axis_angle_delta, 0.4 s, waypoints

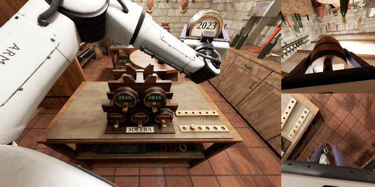R 321 -389 269, 0 0 -100, -64 -77 0, 42. L 681 -53 489, 97 0 24, 0 100 0, 123. Base. Head 20 42. Camera 150 29 554, 70 25 -67, 34 -94 0

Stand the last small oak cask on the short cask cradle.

right position: -0.1 0.0 0.1; rotation: 0.08 -1.00 -0.04 0.2
left position: -0.1 0.0 0.2; rotation: -0.02 -0.99 0.11 0.4; gripper: 11.3
base: -10.2 -1.1 12.6
